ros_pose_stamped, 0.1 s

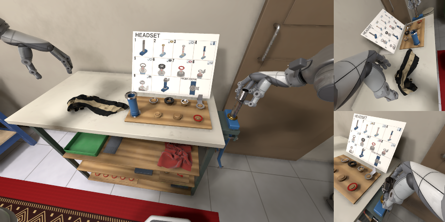R 547 -239 103, -8 43 -90, 98 18 0, 21, tips 15 24 122, 18 73 124, 7 49 68, -11 47 61. L 554 481 177, 0 0 -100, -64 77 0, 81, tips 11 -2 134, 25 -100 136, 7 -100 135, -11 -100 131. Base. Head 5 42. Camera 137 8 391, 74 7 -67, 9 -100 0
right_pose: {position: {x: 0.5468, y: -0.2394, z: 0.1029}, orientation: {x: -0.626, y: -0.747, z: -0.142, w: 0.172}}
right_gripper: {position: 0.0205}
right_thumb: {thumb_x: 0.0153, thumb_y: 0.0241, thumb_z: 0.1224}
right_index: {index_x: 0.0183, index_y: 0.0731, index_z: 0.1237}
right_middle: {middle_x: 0.0069, middle_y: 0.0486, middle_z: 0.0683}
right_ring: {ring_x: -0.0108, ring_y: 0.0469, ring_z: 0.0606}
left_pose: {position: {x: 0.5542, y: 0.4809, z: 0.1771}, orientation: {x: -0.341, y: 0.940, z: 0.001, w: 0.002}}
left_gripper: {position: 0.0814}
left_thumb: {thumb_x: 0.0107, thumb_y: -0.0025, thumb_z: 0.1336}
left_index: {index_x: 0.0249, index_y: -0.1000, index_z: 0.1356}
left_middle: {middle_x: 0.0068, middle_y: -0.1001, middle_z: 0.1354}
left_ring: {ring_x: -0.0115, ring_y: -0.1004, ring_z: 0.1312}
base: {forward: 0.0000, left: 0.0000, turn_left: 0.000}
head: {pan: 0.088, tilt: 0.732}

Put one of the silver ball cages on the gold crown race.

right_pose: {position: {x: 0.5467, y: -0.2390, z: 0.0715}, orientation: {x: -0.626, y: -0.747, z: -0.142, w: 0.172}}
right_gripper: {position: 0.0054}
right_thumb: {thumb_x: 0.0163, thumb_y: 0.0340, thumb_z: 0.1203}
right_index: {index_x: 0.0196, index_y: 0.0634, index_z: 0.1203}
right_middle: {middle_x: 0.0069, middle_y: 0.0484, middle_z: 0.0689}
right_ring: {ring_x: -0.0108, ring_y: 0.0469, ring_z: 0.0605}
left_pose: {position: {x: 0.5543, y: 0.4809, z: 0.1770}, orientation: {x: -0.341, y: 0.940, z: 0.001, w: 0.001}}
left_gripper: {position: 0.0812}
left_thumb: {thumb_x: 0.0108, thumb_y: -0.0015, thumb_z: 0.1337}
left_index: {index_x: 0.0247, index_y: -0.0998, index_z: 0.1352}
left_middle: {middle_x: 0.0068, middle_y: -0.1003, middle_z: 0.1354}
left_ring: {ring_x: -0.0115, ring_y: -0.1005, ring_z: 0.1312}
base: {forward: -0.0001, left: -0.0001, turn_left: -0.001}
